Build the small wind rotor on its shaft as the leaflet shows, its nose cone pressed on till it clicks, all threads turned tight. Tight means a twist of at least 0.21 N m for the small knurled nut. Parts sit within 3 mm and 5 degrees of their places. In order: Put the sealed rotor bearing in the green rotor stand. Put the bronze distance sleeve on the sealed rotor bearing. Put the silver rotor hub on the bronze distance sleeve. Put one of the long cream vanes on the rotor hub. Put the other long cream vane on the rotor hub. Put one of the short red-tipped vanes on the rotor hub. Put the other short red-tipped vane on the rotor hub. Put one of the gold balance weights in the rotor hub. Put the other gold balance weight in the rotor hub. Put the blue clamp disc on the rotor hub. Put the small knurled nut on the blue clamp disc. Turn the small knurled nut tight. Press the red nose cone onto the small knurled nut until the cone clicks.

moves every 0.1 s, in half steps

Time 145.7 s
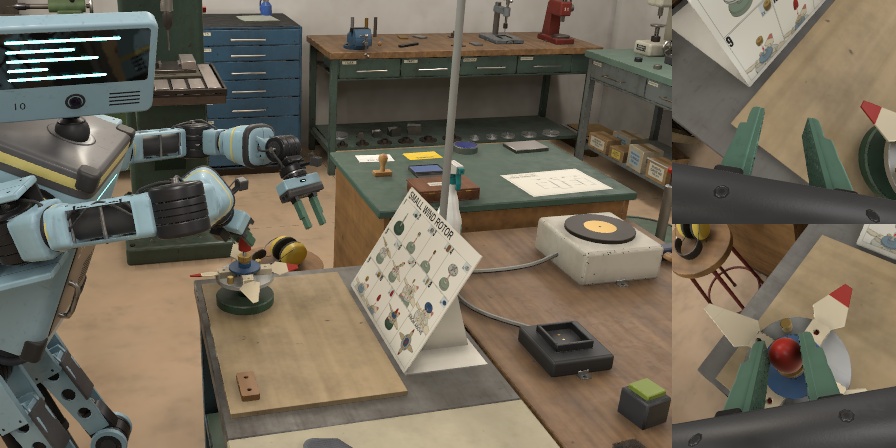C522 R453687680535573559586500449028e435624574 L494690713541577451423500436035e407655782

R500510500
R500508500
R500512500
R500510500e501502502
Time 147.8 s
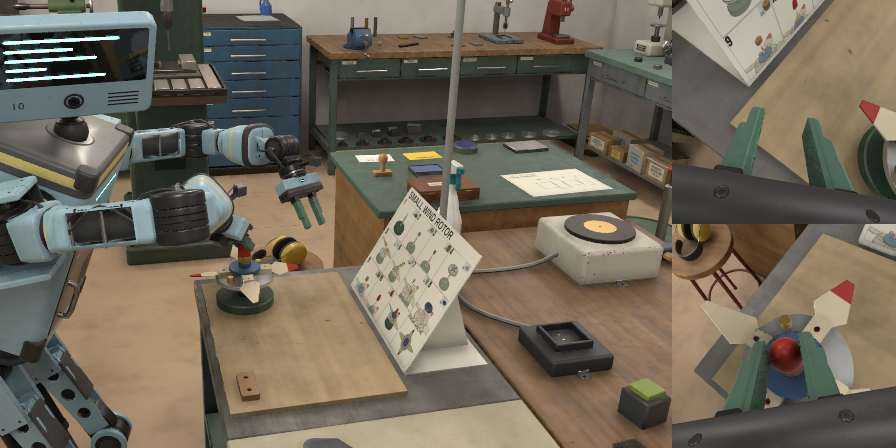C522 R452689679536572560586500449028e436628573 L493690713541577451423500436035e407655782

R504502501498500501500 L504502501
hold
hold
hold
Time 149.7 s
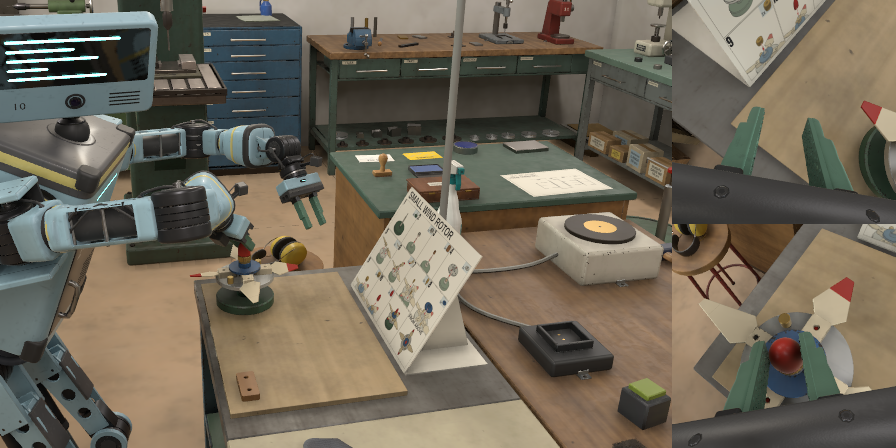C522 R452690679535574558586500448028e436626574 L494690713541577451423500436035e407655782

R500500500500500500511
hold
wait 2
R499498498
R498484493502500501500
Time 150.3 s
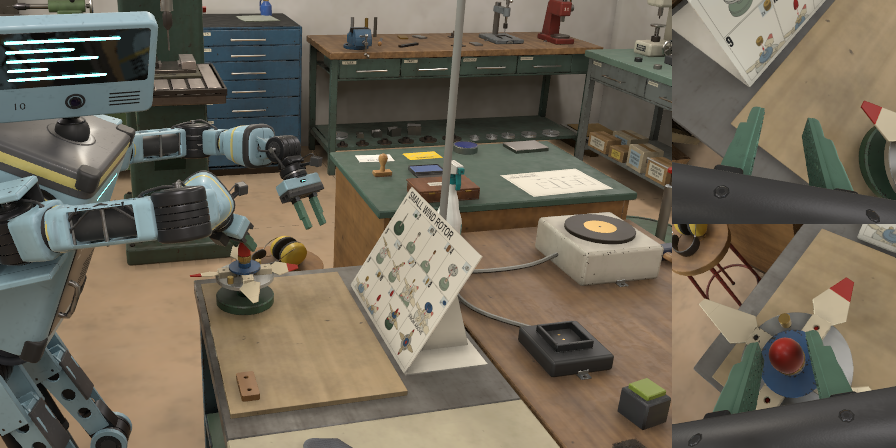C522 R452689679535574558586500448039e436626574 L494690713541577451423500436035e407656782

R495470488
R492464485
R486460479500500500505
R476452461e477460460
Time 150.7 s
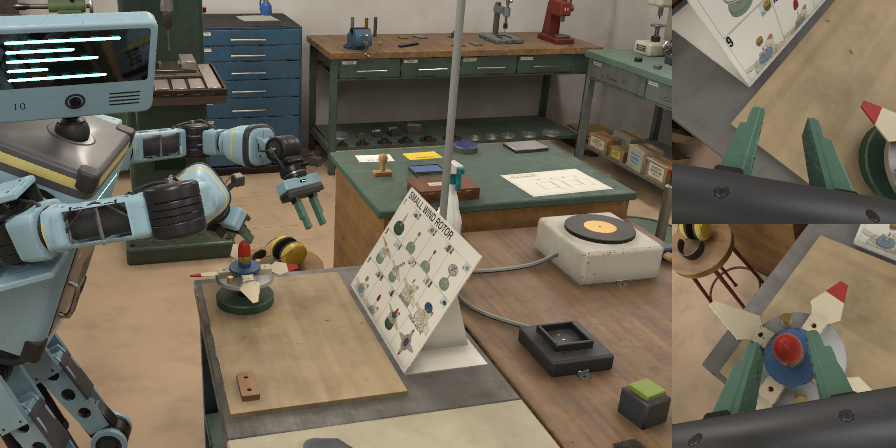C522 R450682676535573559586501448044e433622569 L494690713541577451423500436035e407656782

R469444445500500500506
R466444440
R468454446
R478478462
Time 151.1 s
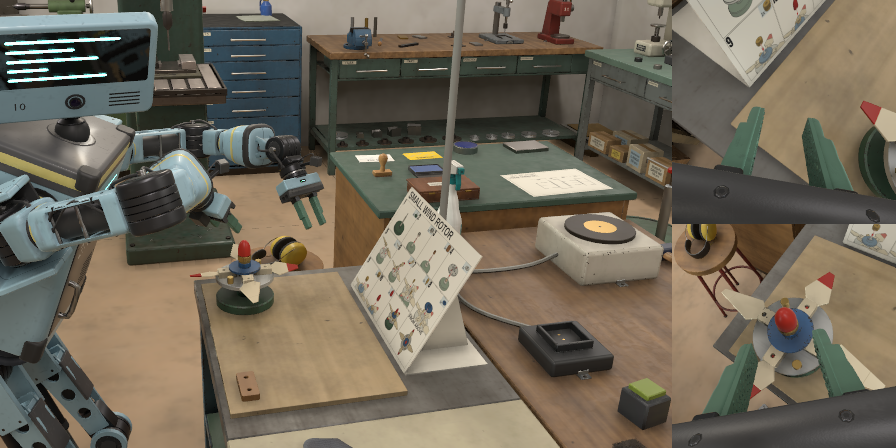C522 R443670664535573559585501448050e426614556 L494690713541577451423500436035e407656782

R487500479
R494506492
hold
hold
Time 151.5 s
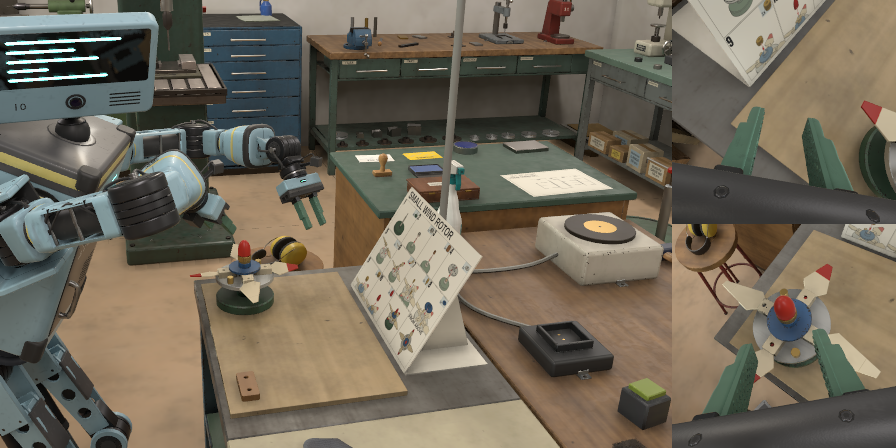C522 R442670661535573559586501448050e424615554 L494690713541577451423500436035e407656782

hold
hold
hold
hold
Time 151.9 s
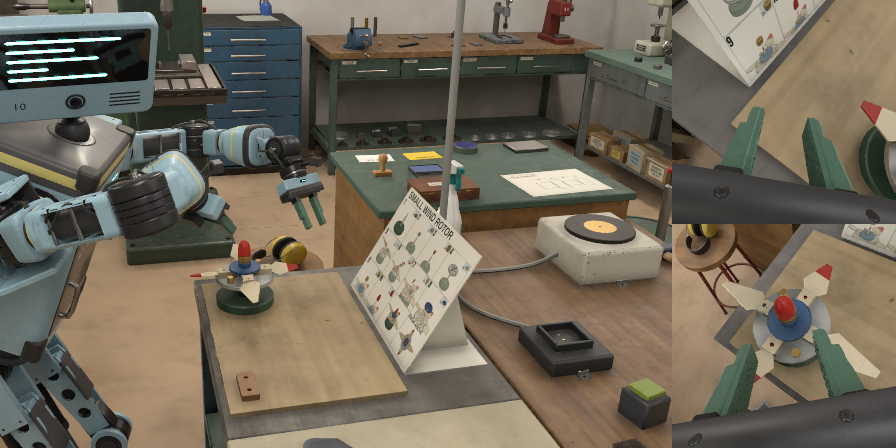C522 R442670661535573559586501448050e424615554 L494690713541577451423500436035e407656782

hold
hold
hold
hold
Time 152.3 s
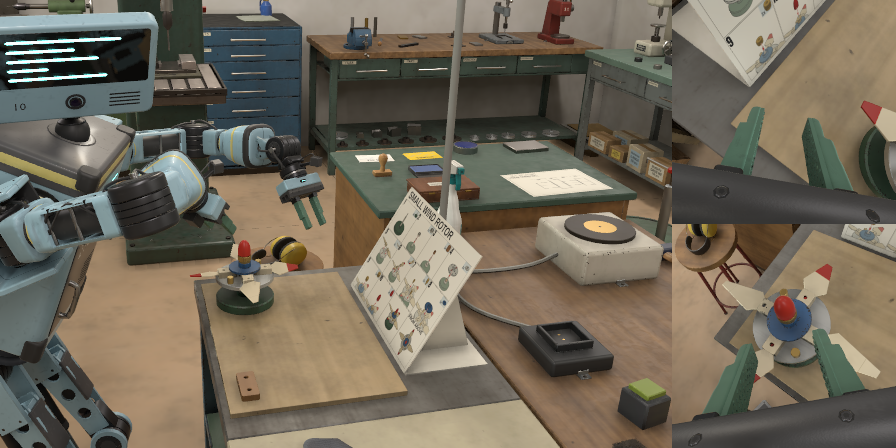C522 R442670661535573559586501448050e424615554 L494690713541577451423500436035e407656782

done
